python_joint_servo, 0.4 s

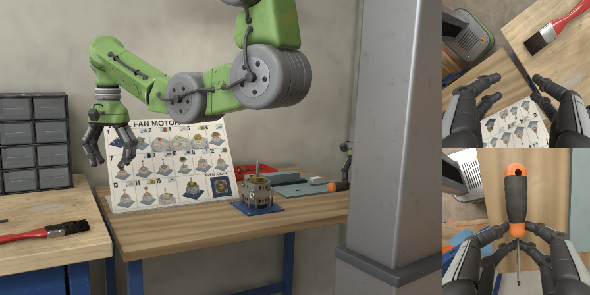R joints 46 -22 72 39 47 -117 6, 363 -443 59, 3 16 -99, 98 -22 0, 18, tips 18 -16 145, 18 19 145, -18 7 145, -18 -4 144. L joints 17 -12 77 48 121 146 -28, 491 323 205, 0 0 -100, 67 74 0, 52, tips 18 34 147, 18 -34 147, -18 -34 146, -18 34 146. Torso joints 845. Base. Camera -458 600 423, 83 -52 -19, -53 -85 1
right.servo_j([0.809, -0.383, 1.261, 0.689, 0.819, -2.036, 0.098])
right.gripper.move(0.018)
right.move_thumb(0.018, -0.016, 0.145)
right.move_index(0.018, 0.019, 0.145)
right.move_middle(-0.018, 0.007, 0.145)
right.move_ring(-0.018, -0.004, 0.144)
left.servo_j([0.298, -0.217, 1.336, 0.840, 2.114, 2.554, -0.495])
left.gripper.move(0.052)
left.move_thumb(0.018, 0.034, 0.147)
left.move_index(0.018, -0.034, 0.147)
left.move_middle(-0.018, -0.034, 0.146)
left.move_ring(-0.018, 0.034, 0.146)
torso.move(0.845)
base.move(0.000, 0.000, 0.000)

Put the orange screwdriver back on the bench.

right.servo_j([0.792, -0.363, 1.160, 0.706, 0.721, -1.907, 0.038])
right.gripper.move(0.003)
right.move_thumb(0.018, -0.004, 0.140)
right.move_index(0.018, -0.001, 0.138)
right.move_middle(-0.018, -0.010, 0.136)
right.move_ring(-0.018, 0.012, 0.136)
left.gripper.move(0.053)
left.move_ring(-0.018, 0.035, 0.147)
